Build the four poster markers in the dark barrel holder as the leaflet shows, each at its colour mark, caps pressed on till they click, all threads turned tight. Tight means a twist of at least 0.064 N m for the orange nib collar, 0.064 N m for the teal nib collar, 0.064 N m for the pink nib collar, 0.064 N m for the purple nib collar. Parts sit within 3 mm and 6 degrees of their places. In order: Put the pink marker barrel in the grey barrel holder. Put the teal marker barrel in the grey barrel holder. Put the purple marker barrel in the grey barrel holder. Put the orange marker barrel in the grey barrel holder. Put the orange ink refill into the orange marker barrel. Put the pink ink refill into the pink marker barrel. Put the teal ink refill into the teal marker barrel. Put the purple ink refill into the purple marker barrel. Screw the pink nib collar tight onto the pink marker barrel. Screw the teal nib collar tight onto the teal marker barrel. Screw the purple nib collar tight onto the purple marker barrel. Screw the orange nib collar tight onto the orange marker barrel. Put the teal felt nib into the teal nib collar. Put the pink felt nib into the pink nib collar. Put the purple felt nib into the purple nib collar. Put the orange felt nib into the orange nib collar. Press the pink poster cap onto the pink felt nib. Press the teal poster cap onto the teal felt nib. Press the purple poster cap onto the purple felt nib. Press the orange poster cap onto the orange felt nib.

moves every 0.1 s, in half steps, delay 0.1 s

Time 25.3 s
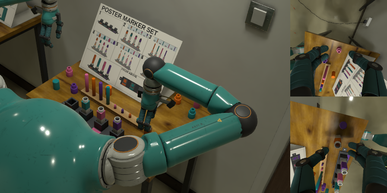C543 R517738474500600500462500408049t500466646i512532646m488532647e574682428 L417727574500600500538500592051t500535645i512467647m488466647e364666522

R501552501501496501500t500505500i500495500m500495500
R501548501t500505500i500495500m500495500
R500536500t500506500i500494500m500495500
R500522500t500505500i500495500m500495500
R500510500t500506500i500495500m500495500
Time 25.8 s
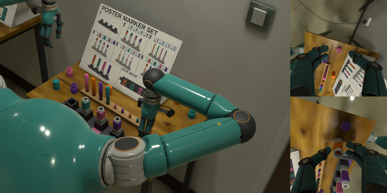C543 R517749475500600500465500406035t500474646i512526647m488526647e575689428 L417727574500600500538500592051t500535645i512467647m488466647e364666522

Rt500505500i500495500m500495500
Rt500505500i500495500m500495500
Rt500505500i500495500m500495500
Rt500503500i500495500m500495500
Rt500503499i500498499m500498499
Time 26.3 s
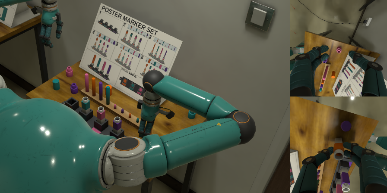C543 R517751475499600500465500406022t500480646i512519647m488519647e575690428 L417727574500600500538500592051t500535645i512467647m488466647e364666522

Rt500508497i500495498m500495498
Rt500513495i500492497m500492497
R499498501t500514494i500490496m500490496
R493478504i500489496m500489496
R485458513500504500500
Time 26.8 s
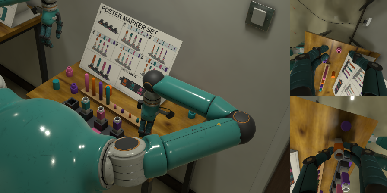C543 R517751475499600500465500406019t500482645i512518647m488518647e575690428 L417727574500600500538500592051t500535645i512467647m488466647e364666522

R461454537500508500500
R437456559500510500500e454482584
R420462570500510500500e440482595
R416468572500510500500e432486593
R415474570500510500500e422486589
